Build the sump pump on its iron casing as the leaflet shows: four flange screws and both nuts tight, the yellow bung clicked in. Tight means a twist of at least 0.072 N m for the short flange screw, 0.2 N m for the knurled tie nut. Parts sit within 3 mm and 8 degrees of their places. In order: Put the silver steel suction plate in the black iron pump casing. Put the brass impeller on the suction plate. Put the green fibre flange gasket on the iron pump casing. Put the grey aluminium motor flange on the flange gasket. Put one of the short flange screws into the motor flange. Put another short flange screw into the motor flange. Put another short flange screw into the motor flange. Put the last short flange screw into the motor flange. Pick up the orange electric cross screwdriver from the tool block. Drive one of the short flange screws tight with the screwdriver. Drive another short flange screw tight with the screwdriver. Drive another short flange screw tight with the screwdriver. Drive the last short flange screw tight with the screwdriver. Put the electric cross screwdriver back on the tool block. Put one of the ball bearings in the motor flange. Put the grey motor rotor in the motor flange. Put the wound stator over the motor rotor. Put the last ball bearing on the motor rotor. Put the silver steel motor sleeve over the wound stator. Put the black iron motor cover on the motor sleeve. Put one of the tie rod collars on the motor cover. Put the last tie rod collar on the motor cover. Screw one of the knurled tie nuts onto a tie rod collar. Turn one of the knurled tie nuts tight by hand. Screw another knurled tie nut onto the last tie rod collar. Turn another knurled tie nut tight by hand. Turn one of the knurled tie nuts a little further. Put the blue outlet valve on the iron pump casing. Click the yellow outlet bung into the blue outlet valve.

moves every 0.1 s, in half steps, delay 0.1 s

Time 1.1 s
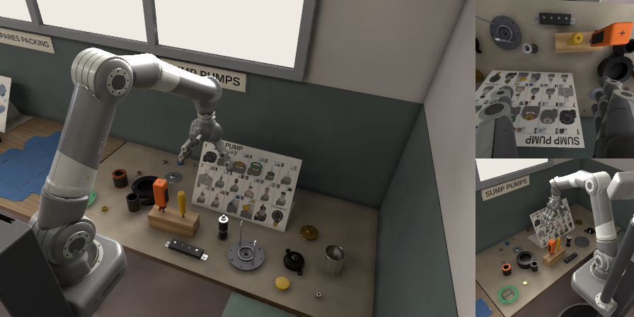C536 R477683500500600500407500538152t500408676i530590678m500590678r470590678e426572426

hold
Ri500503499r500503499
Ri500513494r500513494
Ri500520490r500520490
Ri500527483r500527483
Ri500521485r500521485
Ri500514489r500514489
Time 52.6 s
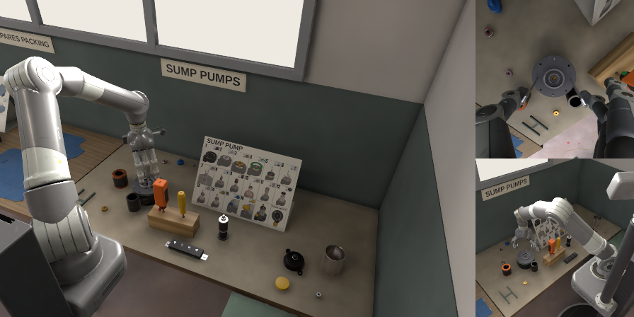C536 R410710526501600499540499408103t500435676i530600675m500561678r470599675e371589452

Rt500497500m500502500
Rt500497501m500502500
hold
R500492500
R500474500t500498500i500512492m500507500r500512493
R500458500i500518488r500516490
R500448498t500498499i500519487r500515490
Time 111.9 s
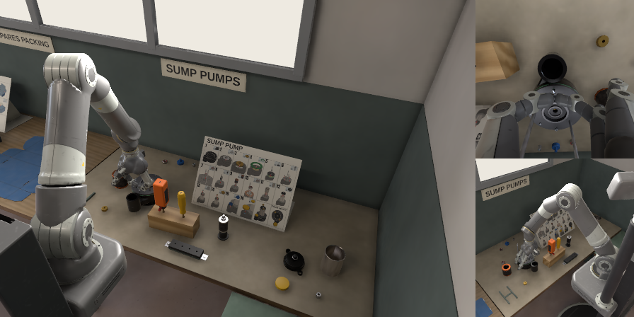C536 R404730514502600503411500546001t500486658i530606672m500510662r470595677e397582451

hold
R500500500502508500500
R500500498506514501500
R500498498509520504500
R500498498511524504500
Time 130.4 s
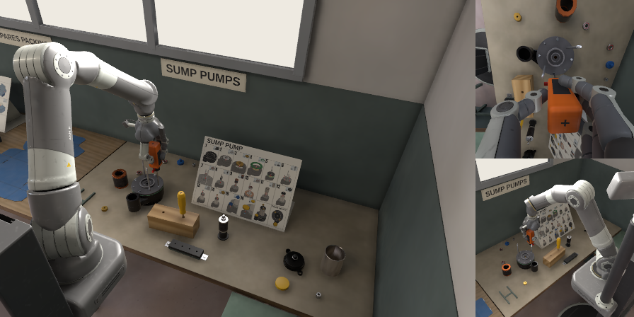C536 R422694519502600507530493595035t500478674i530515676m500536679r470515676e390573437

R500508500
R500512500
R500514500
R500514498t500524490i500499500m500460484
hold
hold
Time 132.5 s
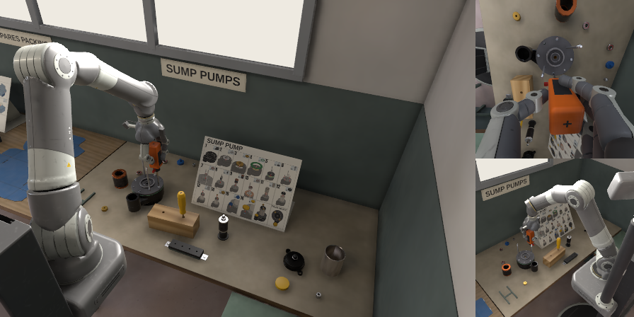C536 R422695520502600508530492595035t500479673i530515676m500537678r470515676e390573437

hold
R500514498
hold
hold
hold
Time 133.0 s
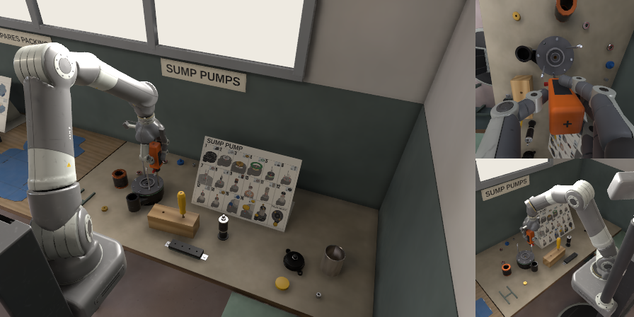C536 R422695520502600508530492595035t500479673i530515676m500537678r470515676e390573437

R500514498
hold
hold
R498516500500502500500
hold
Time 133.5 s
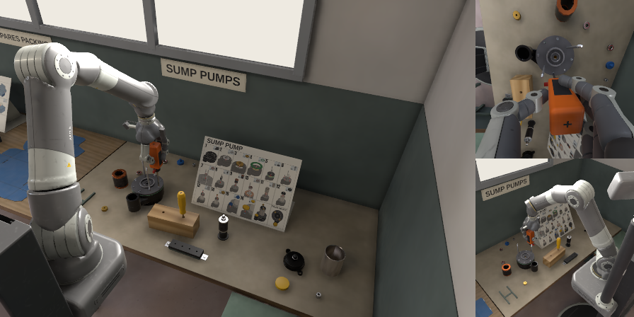C536 R423695520502600508529492595035t500479673i530515676m500537678r470516676e391573437

R496514499
hold
R498514500
hold
hold
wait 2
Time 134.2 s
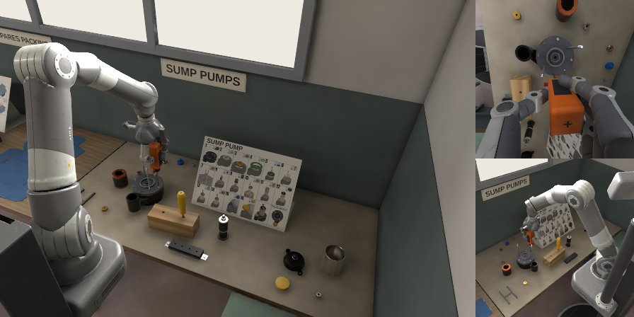C536 R422695520502600508528492596035t500479673i530515676m500537678r470516676e391573437

Rt500522491m500460485
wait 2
R500510498
R500506498
R500504498500500500500
R500504498500494500500
R500500500
R500496500
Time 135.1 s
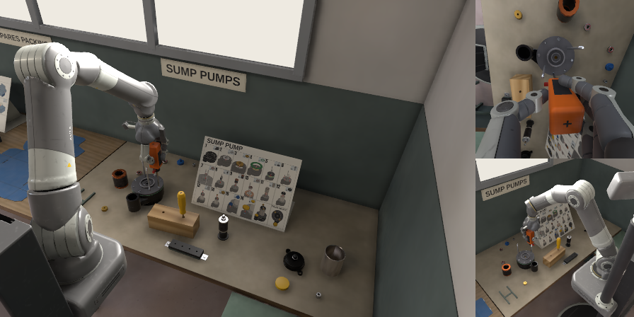C536 R422695519502600508525492596035t500479673i530515676m500537678r470515676e391573437

R500490500
R500486500
R502486500t500524490i500498499m500460484r500499500
hold
hold
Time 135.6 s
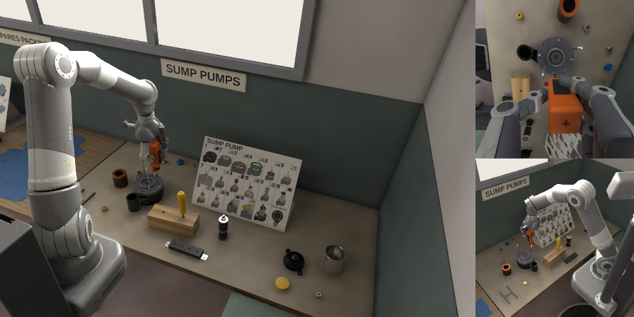C536 R422693519502600508526492596035t500478674i530515676m500537678r470515676e391572436

hold
R500484498500494500500
R500468498500486500500
R498456500500472500500
R491452502500456500500
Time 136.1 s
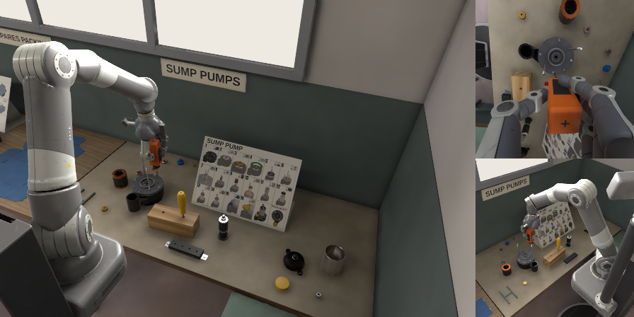C536 R422689519501600508518492598035t500478674i530515676m500537678r470515676e392570433

R478456510500444500500
R462464515500438500500
R446476524500436500500
R435490528500436500500
R435504530500440500500
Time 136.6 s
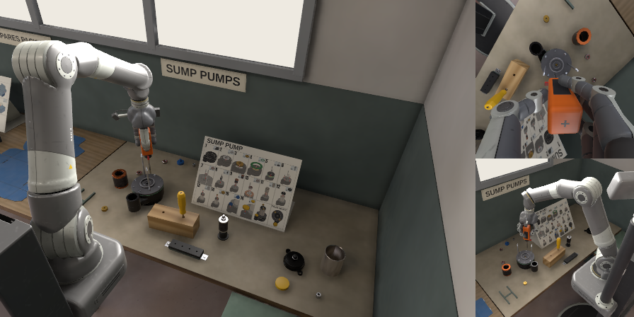C536 R412680524497600507462492592035t500478674i530515676m500537678r470515676e394570432

R439514531500444500500
R450522525500450500500
R464528519500460500500
R480526510500474500500
R493518505502484500500
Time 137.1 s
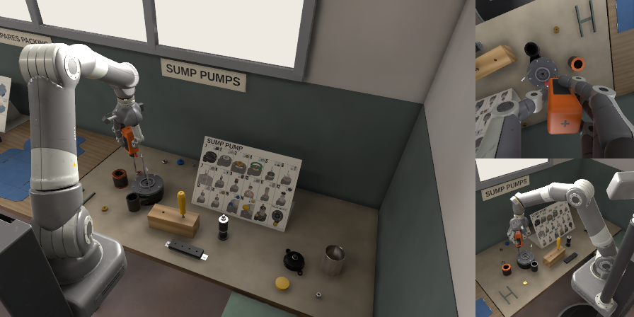C536 R398686530495600504424493565035t500478674i530515676m500537678r470515676e393574439

R498508502502492500500
hold
R500498500500500502500
hold
hold
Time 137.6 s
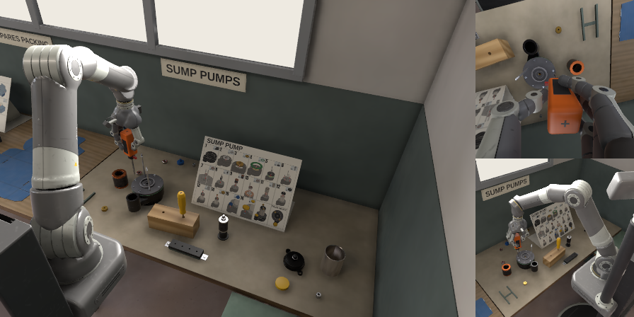C536 R398688531494600504421493561035t500478674i530515676m500537678r470515676e393574440

hold
R500498498
R500502498
R500506498500500498500
R498508498
R498508500
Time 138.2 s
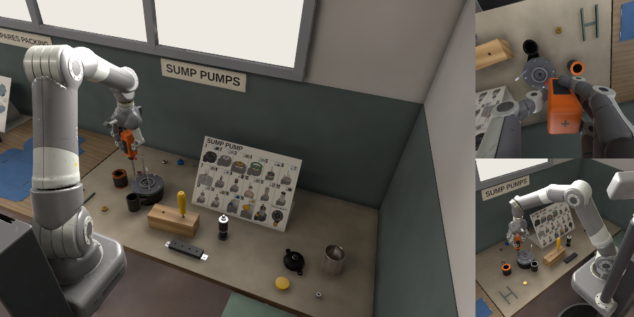C536 R398689530495600504421493561035t500478674i530515676m500537678r470515676e393575440

R500506500498500500500e491504506
R502506498
R500508500
R500508498
R500508498
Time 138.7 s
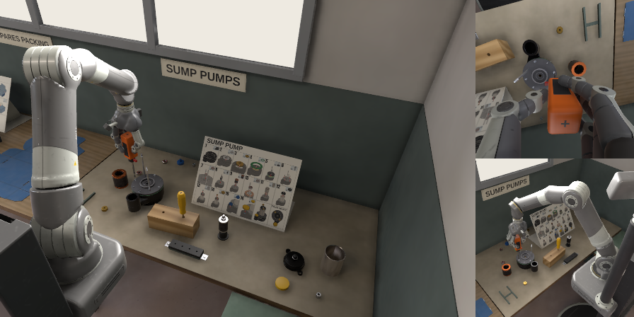C536 R398692530495600503421494561035t500478674i530515676m500537678r470515676e392576442

R500508500
R500506500
R500504500
R500502498
R500498500
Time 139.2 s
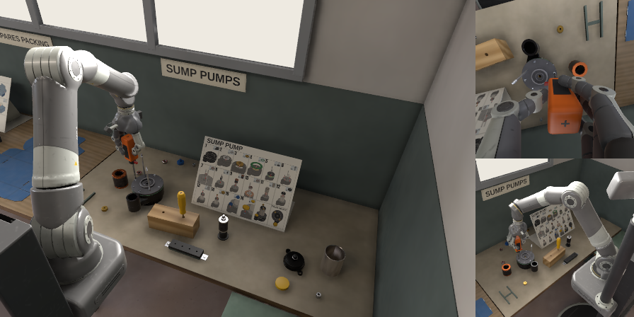C536 R398694530495600503421494561035t500478674i530515676m500537678r470515676e392576443

R500498500
hold
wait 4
R500502500
R500508500
R500510498
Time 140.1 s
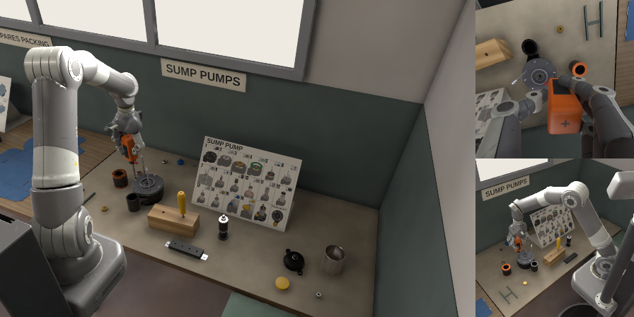C536 R398694531495600504421494561035t500478674i530515676m500537678r470515676e392576443

R500512498
hold
hold
R498514500
hold
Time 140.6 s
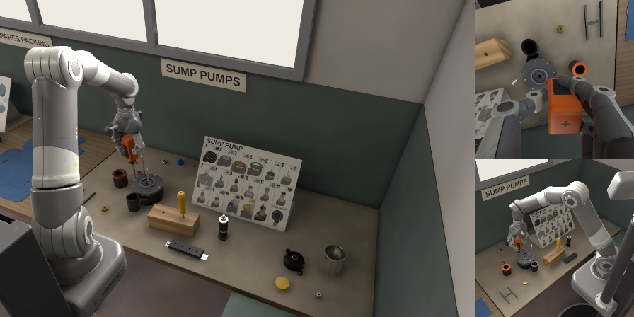C536 R398694530495600504421494561035t500478674i530515676m500537678r470515676e392576443

hold
hold
hold
hold
R500514498
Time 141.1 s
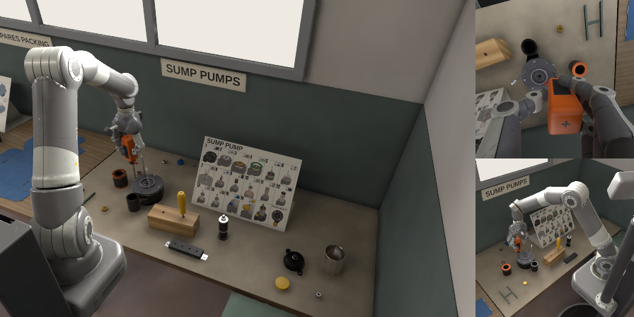C536 R398694530495600504421494561035t500479674i530515676m500537678r470515676e392576443

hold
hold
hold
hold
R498514500
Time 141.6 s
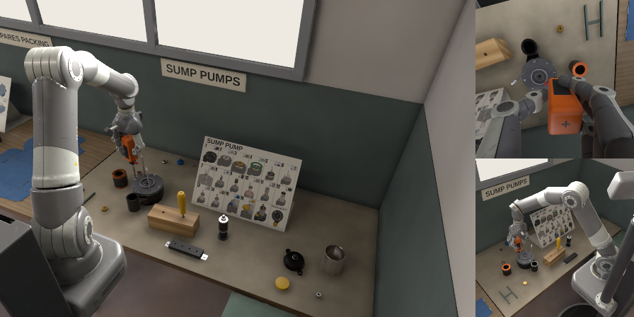C536 R398695530495600504421494561035t500478674i530515676m500537678r470515676e392576443

hold
R500514498
R500514498
hold
hold
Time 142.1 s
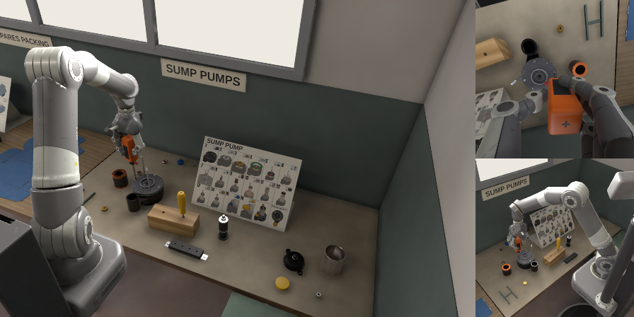C536 R398695530495600504421494561035t500479674i530515676m500537678r470515676e392576443

R498516498
hold
hold
hold
hold
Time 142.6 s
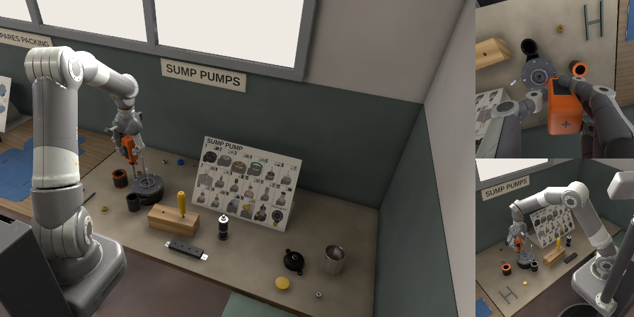C536 R398695530495600504421494561035t500479674i530515676m500537678r470515676e392576443

hold
hold
R500514500
hold
Rt500523491i500499500m500460485
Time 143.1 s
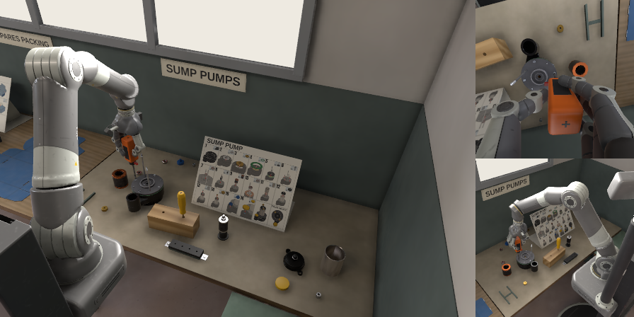C536 R398695530495600504421494561035t500479674i530515676m500537678r470515676e392577443

R500516498
hold
hold
hold
hold
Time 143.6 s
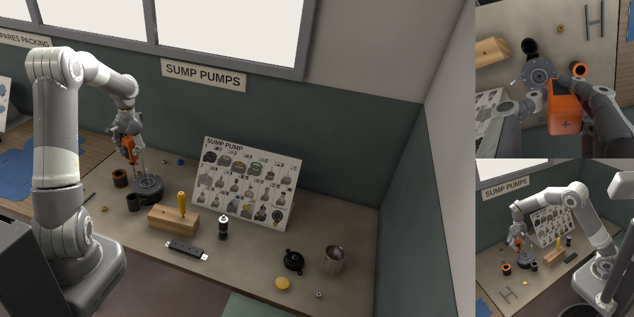C536 R398695531495600504420494559035t500479674i530514676m500537678r470515676e392577443

hold
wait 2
R498512498
R498508500
R498506500500498500500
R500506500500492500500
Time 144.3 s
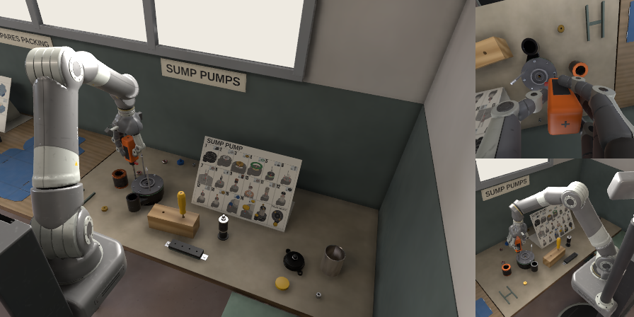C536 R398695531495600504419494558035t500478674i530514676m500536678r470515676e392576443

R500502498
R500498500
R500492500
R500488500500500500500
R500488500
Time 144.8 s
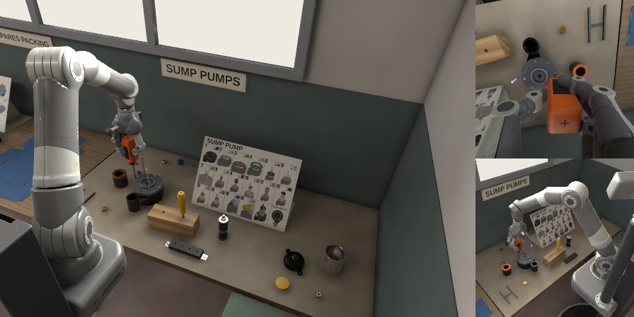C536 R398694530495600503417495556035t500478674i530515676m500536678r470514676e392576443

hold
Rt500525490i500499500
hold
R500494498500502500500
R499478494500508500500
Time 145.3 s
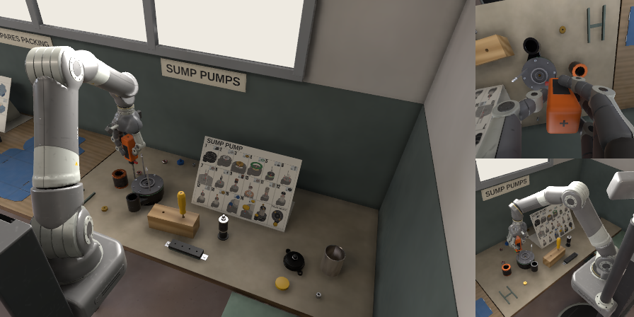C536 R398693530495600503418494557035t500478675i530515677m500536678r470514676e392576442

R498458489500518500500
R505442476500534500500
R512436470500550500500
R532450482500560500500
R548470503500564502500
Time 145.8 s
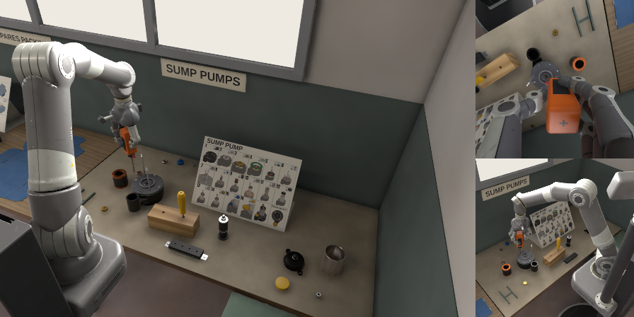C536 R401680525497600505444494583035t500478675i530515677m500536678r470514676e391570433

R557496530500564502500
R558512546500560500500
R546526548500550500500
R530534543500538500500
R515534527500526498500
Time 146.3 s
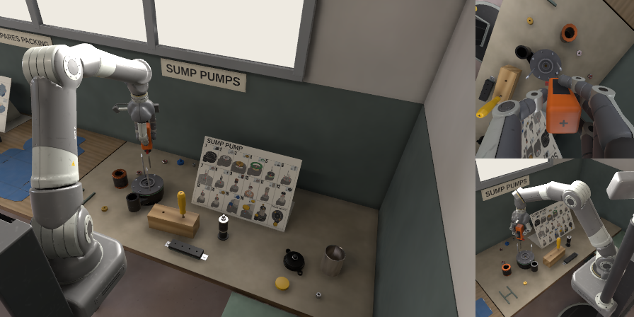C536 R414684536499600505493495600035t500478675i530515677m500536678r470514676e392577444

R506526513502516498500
R499512504502506500500
hold
hold
hold
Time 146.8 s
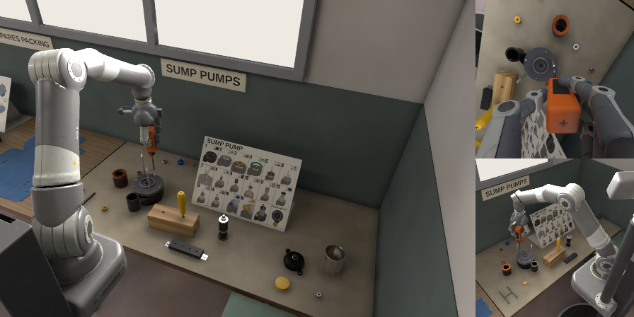C536 R415688538500600506501494600035t500478675i530515677m500536678r470514676e391579447

R500502498e491504504
R500506500498500500500e490506508
R498508500
R500508500498500500500
R500508498
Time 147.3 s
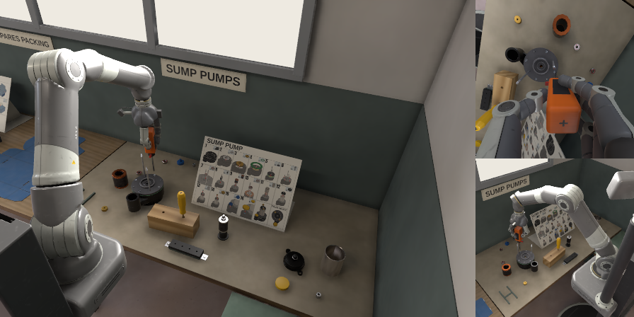C536 R415690538500600504501496600035t500478675i530515677m500536678r470514676e390580448

R500506500498500500500m500460486r500501501
R500506500
R500508500
R500508498
R500506498t500523490i500500501m500461486
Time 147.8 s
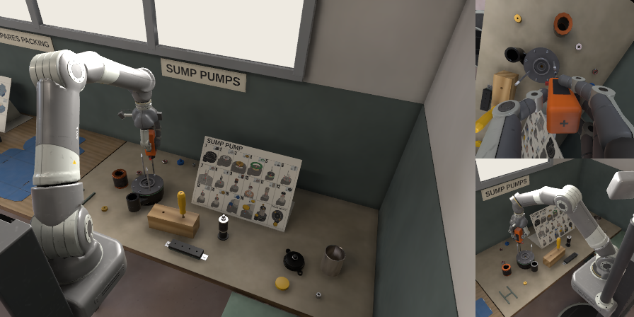C536 R415693538500600503501497600035t500478675i530515677m500537678r470515677e390582450

R500504500
R500504500
R500504500t500522491i500500499m500462487r500501500
R500504498t500521491r500502500
hold
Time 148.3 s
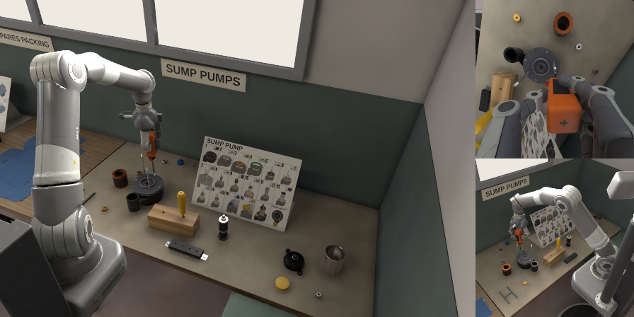C536 R415694538500600504501496600035t500478675i530515677m500537678r470515677e390582450

R500498500t500522491
hold
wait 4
R500502500t500524489i500499500m500460485r500500501
R500506500
R500510498
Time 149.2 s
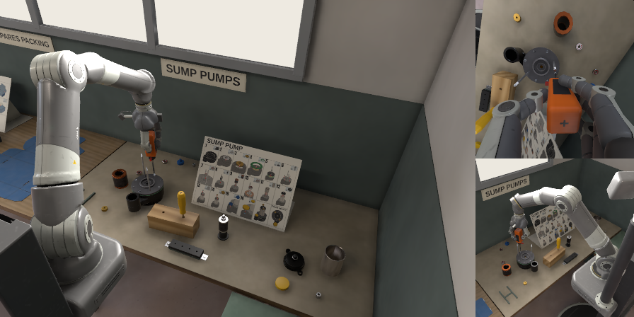C536 R415694538500600504501496600035t500479675i530515677m500537678r470515677e390582450

R500512498
hold
R500514500
Rt500523490m500461486
R500514498
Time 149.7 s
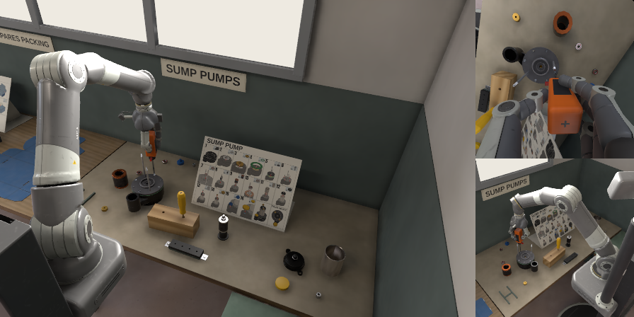C536 R415694538500600504501496600035t500479674i530515677m500537678r470515677e390582450

hold
R498516498
hold
hold
R500514498
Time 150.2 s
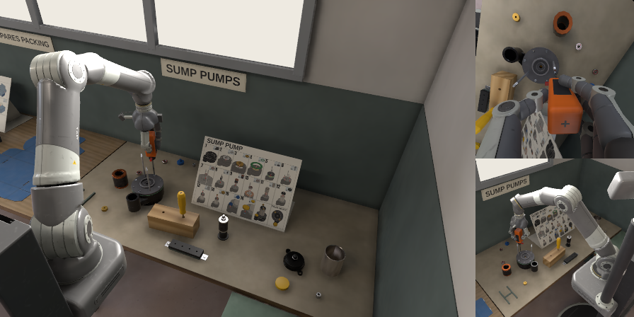C536 R415694538500600504501496600035t500479674i530515677m500537678r470515677e390582450

hold
hold
hold
R500516498
hold
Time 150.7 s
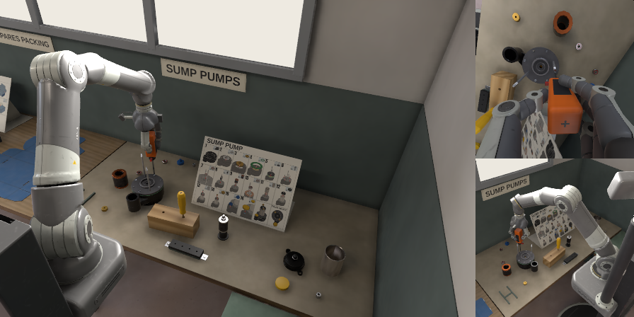C536 R415694538500600504501496600035t500479674i530515677m500537678r470515677e390582450

hold
hold
hold
hold
R498514500
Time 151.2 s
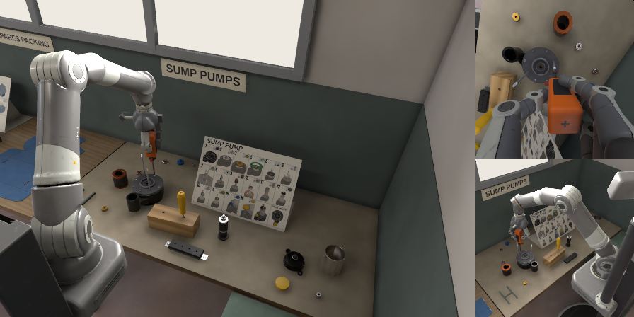C536 R415695538500600504501496600035t500479674i530515677m500537678r470515677e390582450

hold
R500516498i500500501r500500499
hold
hold
hold
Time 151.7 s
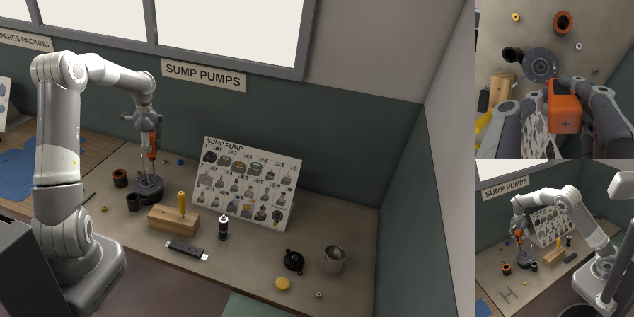C536 R415695538500600504501496600035t500479674i530515677m500537678r470515676e390582450

hold
hold
hold
R500514498
hold
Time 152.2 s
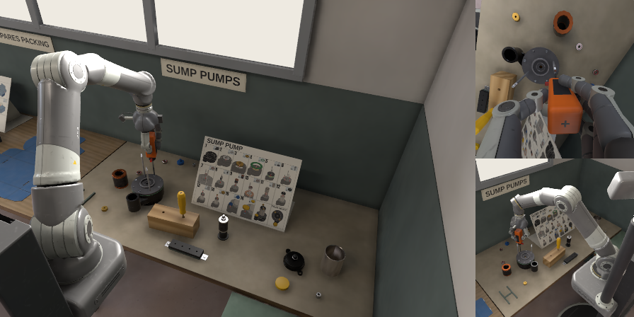C536 R415695538500600504500496600035t500479674i530515678m500537678r470515676e390582451

R500516498
hold
hold
R498516500
hold
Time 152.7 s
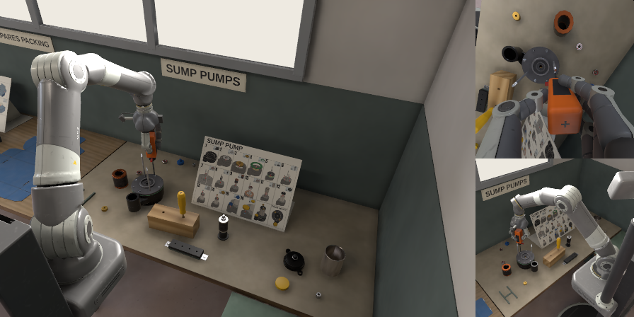C536 R415695538500600504499496600035t500479674i530515677m500537678r470516677e390582451

hold
hold
hold
hold
R498510498i500499499r500499500
R500506498
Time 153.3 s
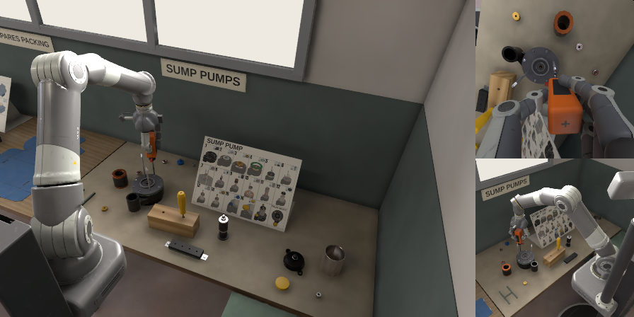C536 R415695538500600504499496600035t500479674i530515677m500537678r470516677e390582451

R500504498498500500500
R500504498500496500500
R500500498t500524490m500460485
R500496498
R500490500
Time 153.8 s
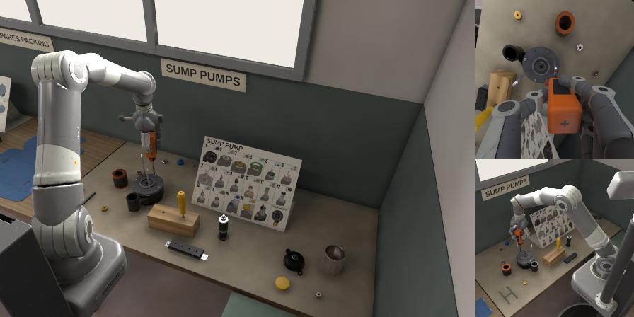C536 R415695538500600504497496600035t500479675i530515677m500537678r470515677e390582450

R500486500t500524490
R500486500
Rt500523490i500501500m500461486r500501500
hold
Rt500522491m500462487r500502501
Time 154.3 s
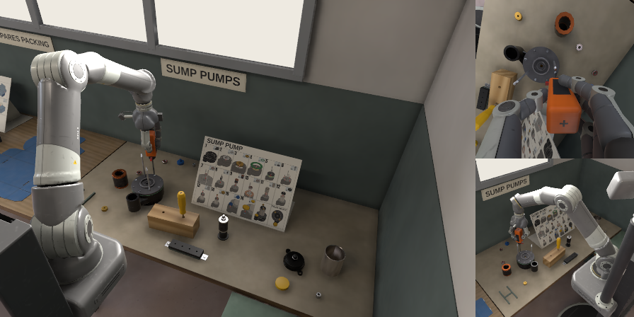C536 R415693538500600504498496600035t500478675i530515677m500537678r470515677e390581450

R500500500t500521491
hold
Rm500463487
hold
hold
R501478496
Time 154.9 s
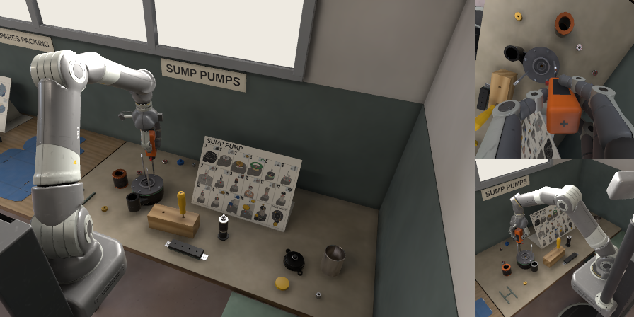C536 R415693538500600504498496600035t500478675i530515677m500537678r470515677e390581450

R502460488
R499450465500504500500
R489456441498510502500
R470468423500520502500
R454486413500528500500
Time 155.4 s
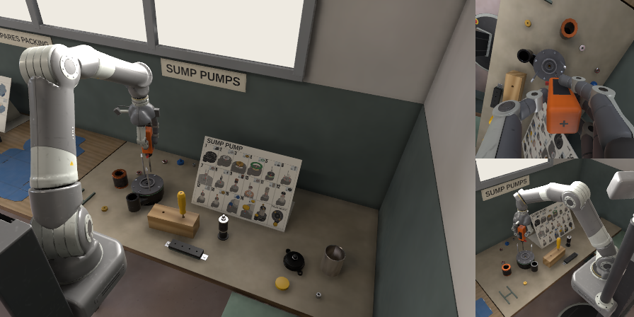C536 R412683526499600504506496600035t500478675i530515677m500537678r470515677e390572437

R454506422498522500500
R465520438498512500500
R481524462
R490520478
R496510489
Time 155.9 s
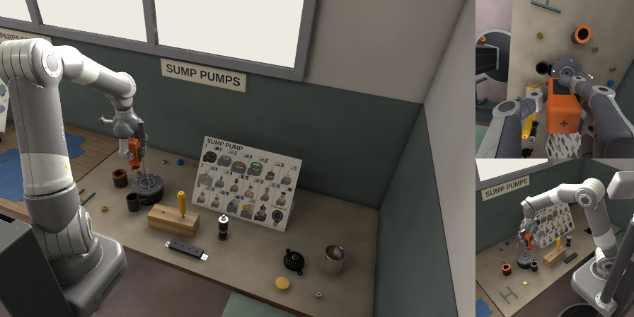C536 R404687511500600504517496598035t500478675i530515677m500537678r470515677e388567426

hold
hold
hold
R500500500
R500502500
R500506500
